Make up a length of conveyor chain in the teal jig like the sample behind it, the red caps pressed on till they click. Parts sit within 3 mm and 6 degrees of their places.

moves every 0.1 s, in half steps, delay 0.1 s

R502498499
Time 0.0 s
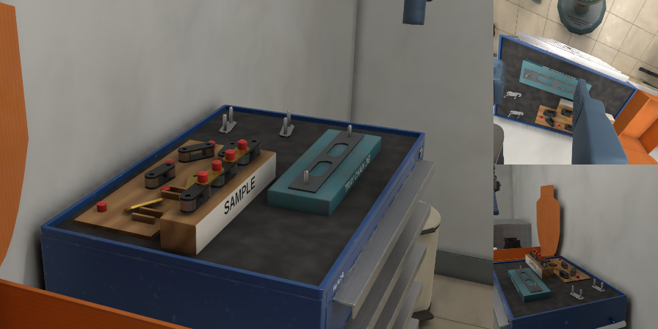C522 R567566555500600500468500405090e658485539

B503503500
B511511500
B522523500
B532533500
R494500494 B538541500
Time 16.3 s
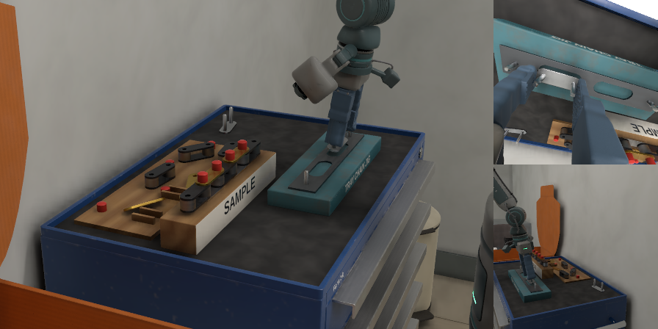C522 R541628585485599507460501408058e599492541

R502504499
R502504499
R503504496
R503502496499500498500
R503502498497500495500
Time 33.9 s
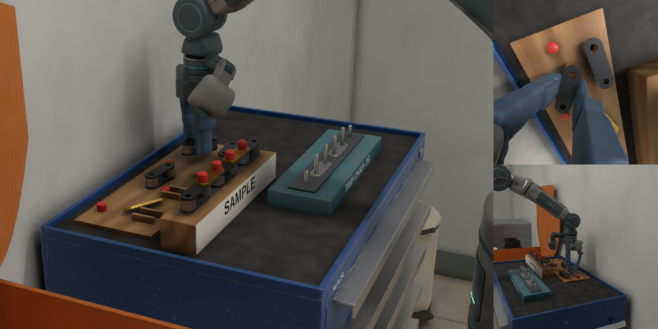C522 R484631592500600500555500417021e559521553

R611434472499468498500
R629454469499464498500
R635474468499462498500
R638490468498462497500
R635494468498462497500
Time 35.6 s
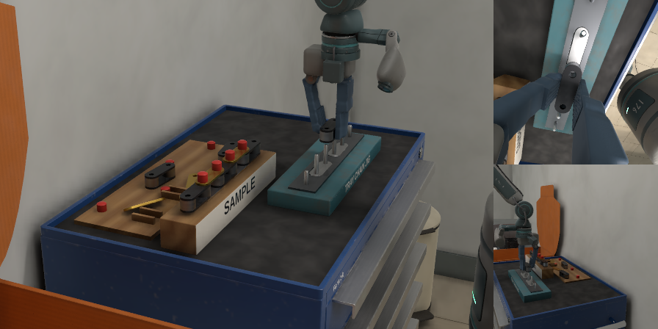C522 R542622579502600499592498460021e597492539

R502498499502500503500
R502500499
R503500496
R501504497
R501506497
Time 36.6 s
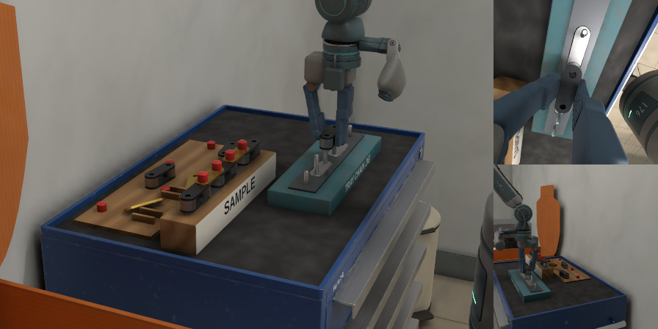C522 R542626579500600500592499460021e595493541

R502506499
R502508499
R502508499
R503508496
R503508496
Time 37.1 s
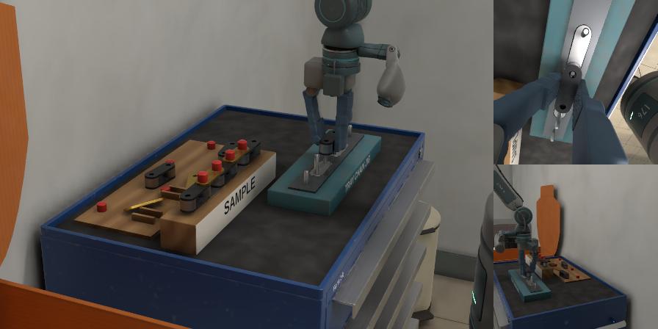C522 R542629579500600500592500460021e594494542

R501508497
R502508499
R502506499
R503506498
R501508497
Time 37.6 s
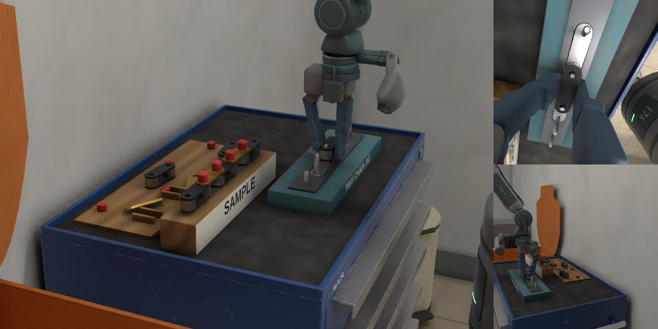C522 R542631579500600500592500460021e592495543

R501508497
R502506499
hold
hold
R503500498500500500517
hold
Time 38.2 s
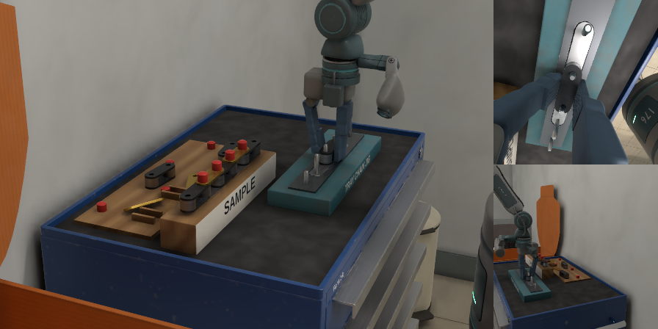C522 R542632579500600500592500460021e591495543

hold
hold
hold
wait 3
R501486497
R501474497
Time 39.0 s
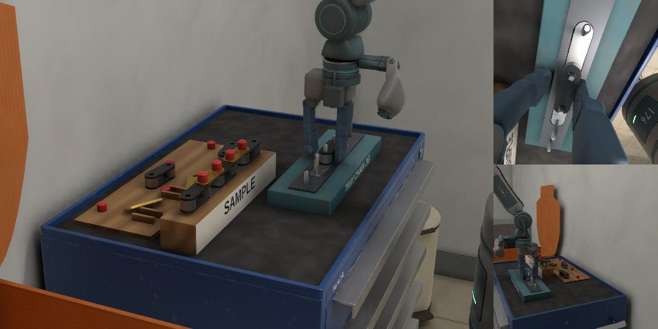C522 R542633579500600500592500460038e592495543

R501458497
R502450499
R490456503500498500500
R474472507
R441488517500494500500
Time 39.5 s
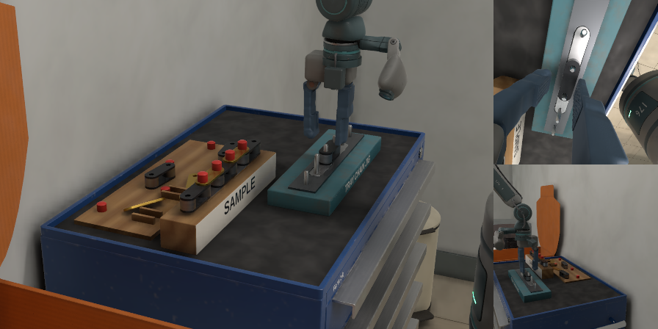C522 R541623579500600500592500461038e596493540

R409496526500492500500
R384498535500490500500
R376500537500490500500
R378502536499490503500
R388506533500492504500
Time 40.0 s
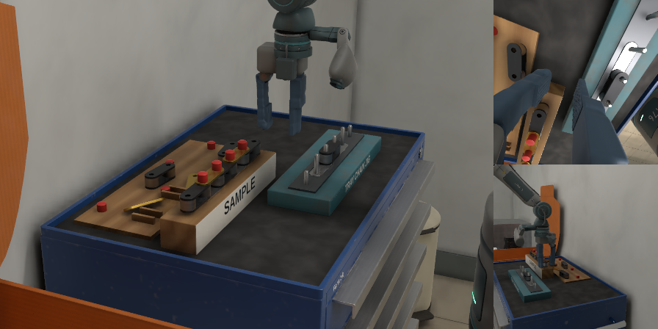C522 R515622587501600500595499468038e578504548

R410520527502494503500
R435534518501494502500
R462532510
R482518505
R496504500
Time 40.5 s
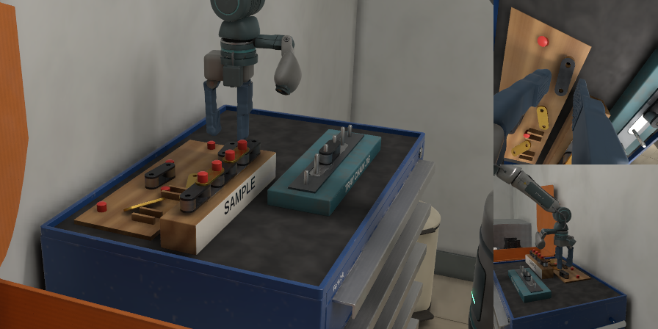C522 R497629593501600499596499472038e566514553

hold
hold
hold
R502504499
R502510499
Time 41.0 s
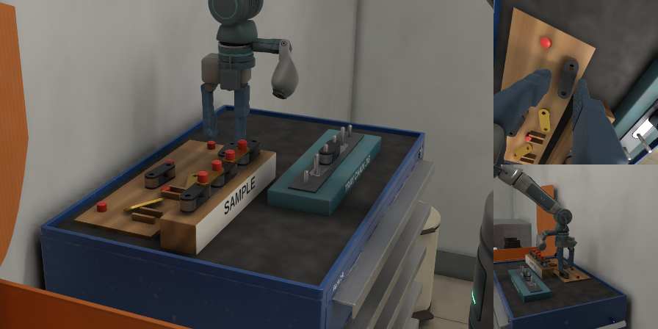C522 R496630593500600500596500472038e566514553

R501522497
R501530497
R501534497
R502530499
R499520498
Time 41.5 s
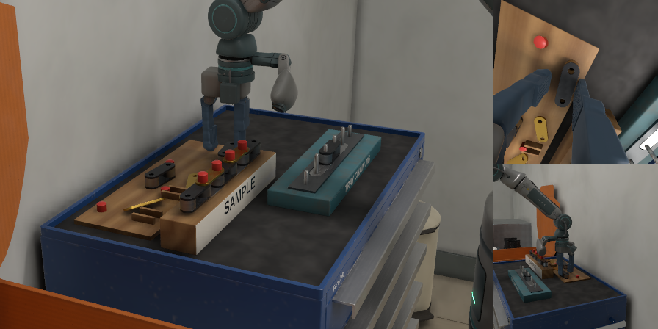C522 R496638593500600500596500472038e563517555

R499508498
hold
hold
R502498499
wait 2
R501498497501500502462
hold
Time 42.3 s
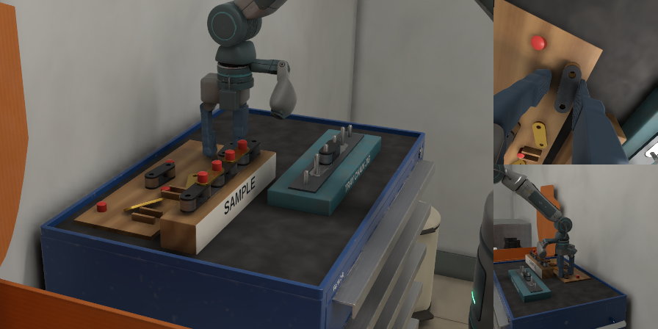C522 R496639593499600500596501472028e563518555

hold
hold
R502496499
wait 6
R501494497
hold
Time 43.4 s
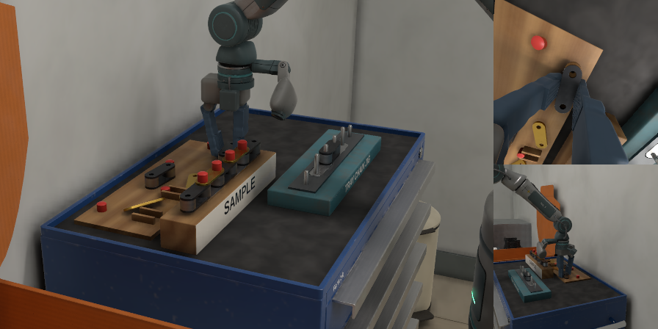C522 R496639593499600500596501472021e563518555

hold
hold
R503490496
R503478496
R503450496
R506426494
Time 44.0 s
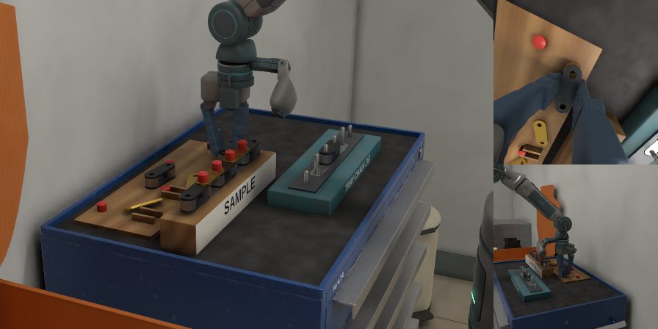C522 R496636593499600500596501472021e565516554

R522410478500502500500
R542410456499504498500
R566426429499506498500
R583446410499508498500
R596470401499510498500
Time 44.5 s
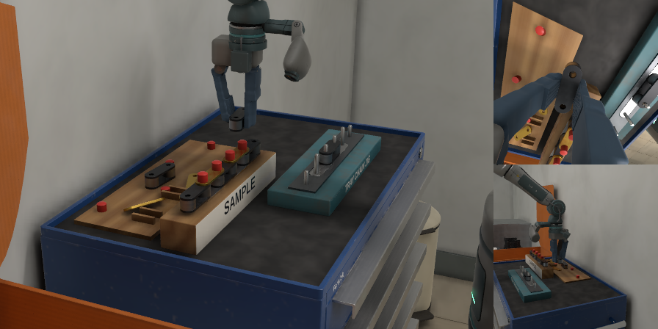C522 R505617583499600500595501470021e579501543

R597484400499510498500
R591498405499510498500
R580508414499508498500
R563524433498506497500
R545536454499504498500
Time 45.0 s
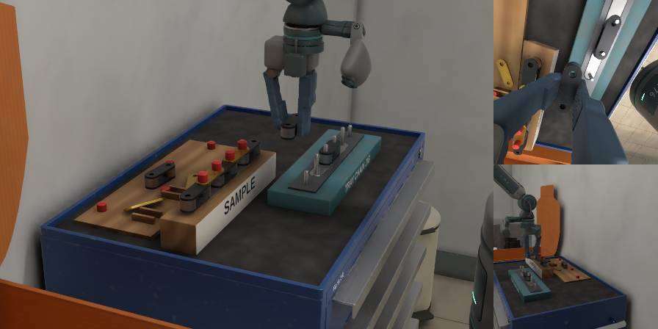C522 R528617558500600501592500462021e595491531

R525532475497504499500
R514518488
hold
hold
R502498499
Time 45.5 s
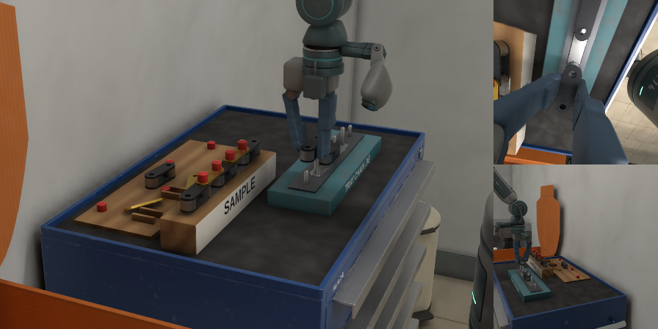C522 R532622555501600499592499460021e595491530

hold
hold
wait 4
R503498501
hold
hold
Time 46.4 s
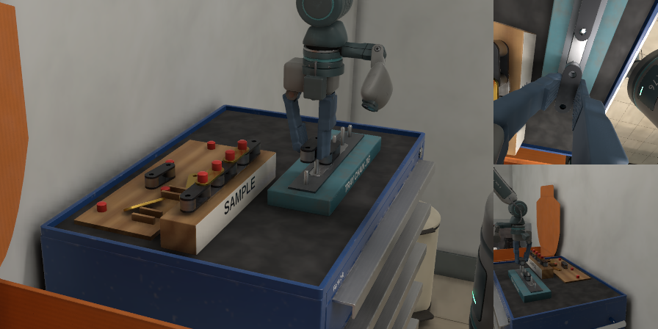C522 R532622555501600499592499460021e595491531

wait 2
R501498502
R501500502
R501502502
R503504501
R502506499
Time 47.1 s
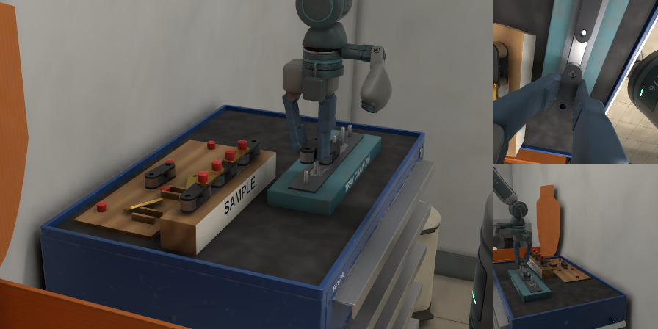C522 R532623556501600499592499460021e594492531

R502506499
R502508499
R502508499501500502500
R502508499
R502506499
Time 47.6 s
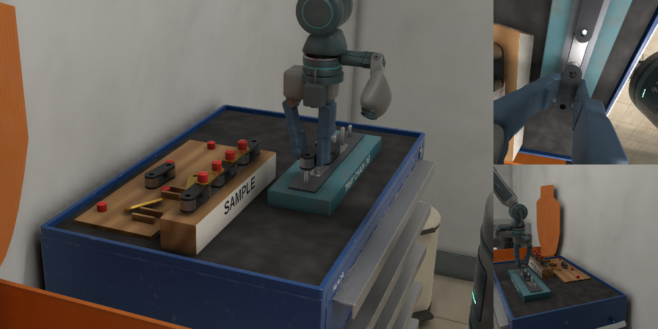C522 R532626556500600500592500460021e592492532

R503508498
R502508499
R502508499
R502508499
R502508499
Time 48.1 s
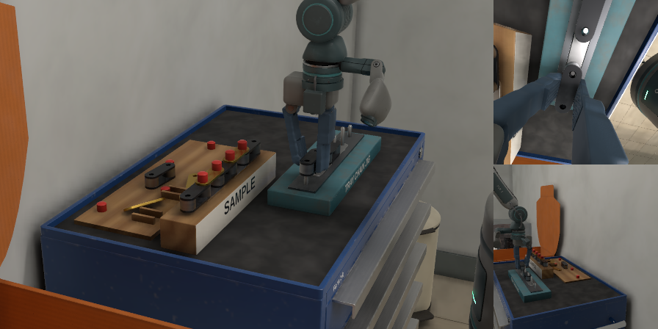C522 R532629556500600500592500460021e590493532

R502508499
R502508499
R502508499
R502508499
R503508498
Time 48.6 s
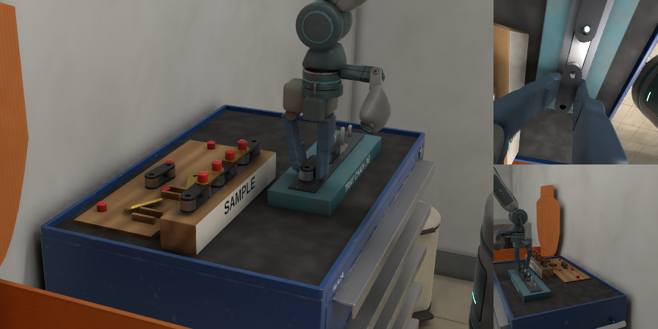C522 R532631556500600500592500460021e588494533

R503506498
R502504499
hold
hold
R503502501500500500517
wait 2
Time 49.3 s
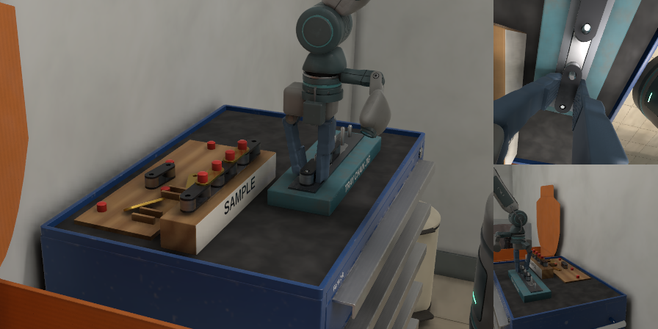C522 R532632556500600500592500460021e587495534

hold
hold
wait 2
R503490498
R503476498
R503448498
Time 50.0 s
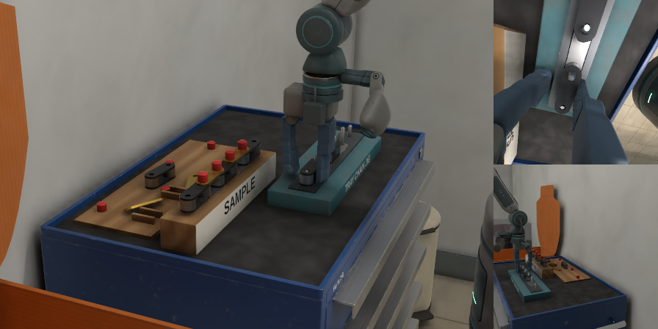C522 R532632556500600500592500460038e589494533

R502426499
R491418500
R472424504500502500500
R432446510500504500500
R399468515500504500500
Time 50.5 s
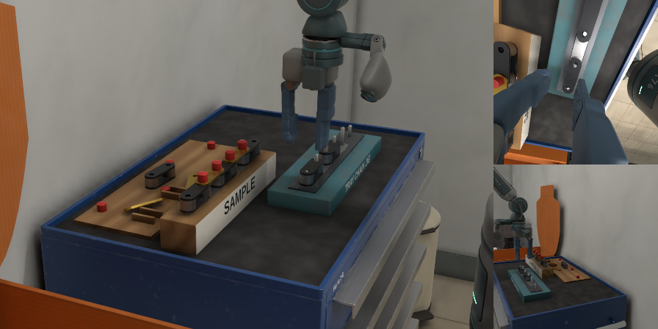C522 R528615556500600500591500459038e596491530

R373488518499506498500
R361496518500506500500
R359506519501508502500
R361518518501506502500
R367544520501506502500
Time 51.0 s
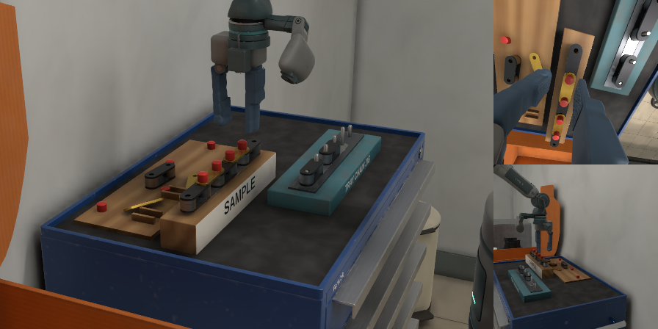C522 R495613561501600500589499454038e571505536

R373566518501506502500
R397572516502506503500
R423562511
R457540506500502504500
R479522503
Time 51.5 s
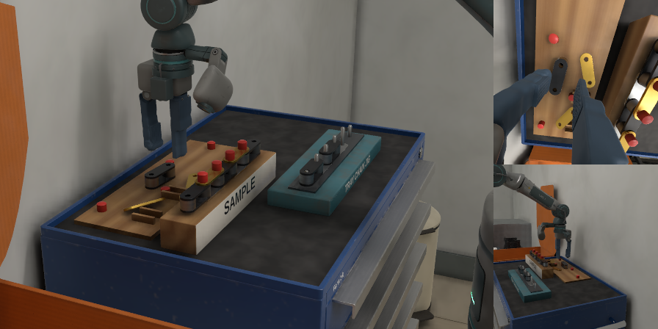C522 R468629565501600500587499451038e551525540

hold
hold
hold
R503504501
R501510502
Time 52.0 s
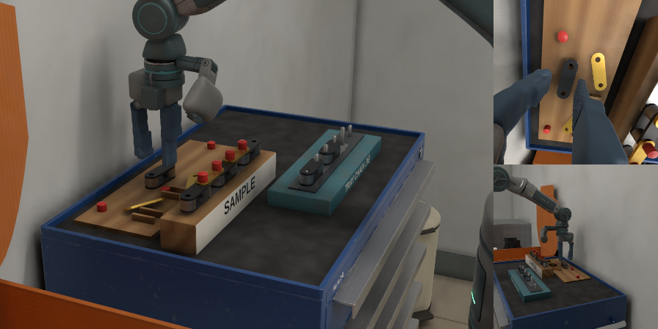C522 R467630565500600500587500450038e550526541

R503522501
R502530499
R502534499
R498528501
R501518502
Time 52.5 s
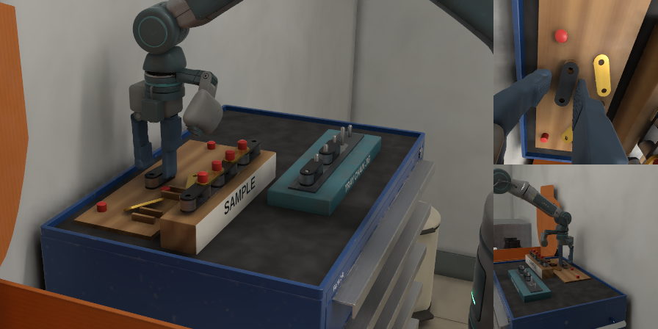C522 R467637566500600500587500450038e548529541

R501508502
hold
R500498500
hold
hold
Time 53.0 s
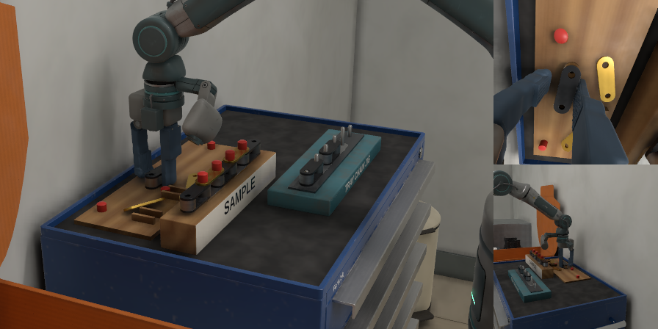C522 R466639566500600500587500450038e547530542

hold
R503496498501498502462
hold
R502496499500500500500
hold
hold
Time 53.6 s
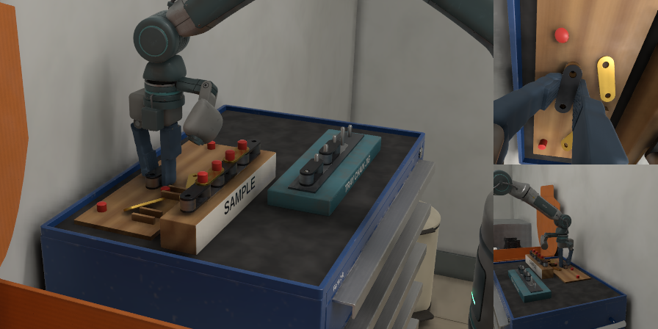C522 R466639566500600500587500451021e547530542

hold
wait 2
R503490501
R507478501
R523450508
R544426517500498500500
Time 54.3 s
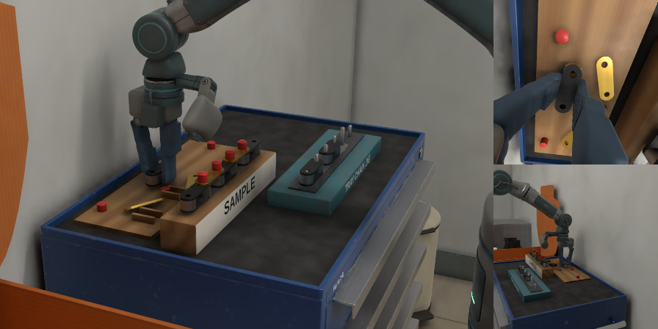C522 R467635566500600500587500451021e549527541

R578412532500496500500
R605420544500496500500
R623440552499496498500
R629460554499496498500
R630480556499494498500
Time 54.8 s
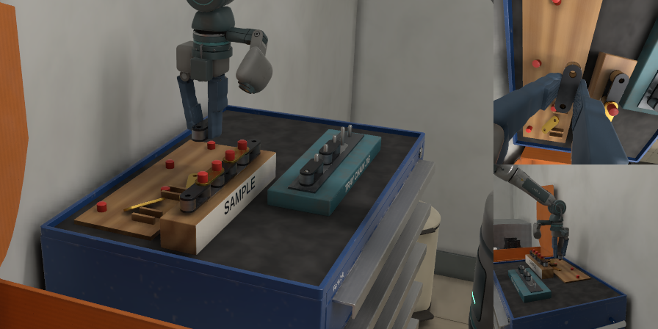C522 R496618578499600499589501454021e569508543

R632490556501494497500
R634498556
R632498555501496497500
R632498555501494497500
R632496555501494497500
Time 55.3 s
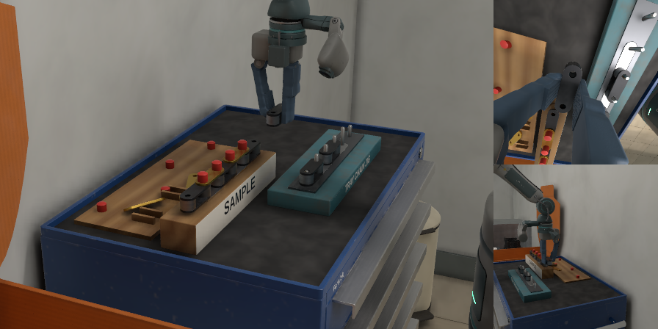C522 R525618591499600499591500458021e588498546

R624498550501496497500
R610500546501496497500
R587510536501496497500
R562518525
R535520513501498497500
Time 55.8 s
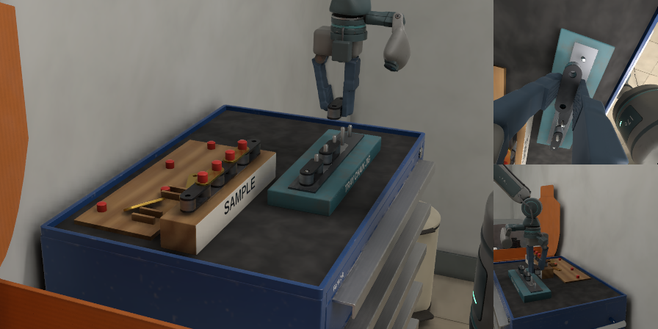C522 R551620602500600499592499461021e599494549

R518512504
R507504501
R503500498
hold
hold
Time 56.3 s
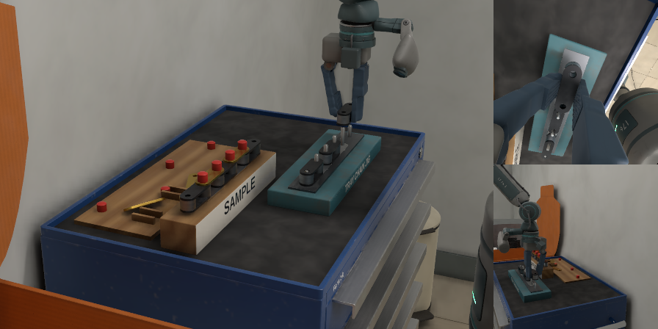C522 R552622602501600499592499462021e599495550

hold
hold
hold
hold
R500496496
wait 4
R503498496
hold
R503500496
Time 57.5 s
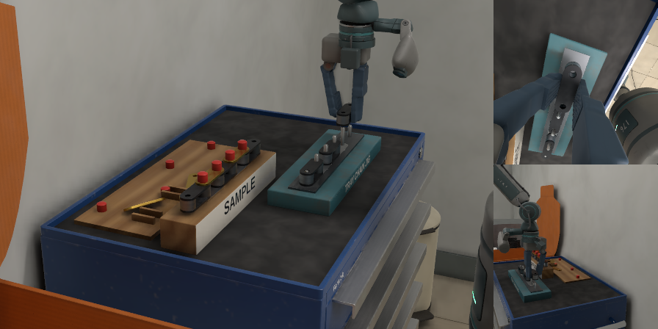C522 R552622602501600499592499462021e599495550

R503502496
R503506496
R502506499
R502506499
R501506497
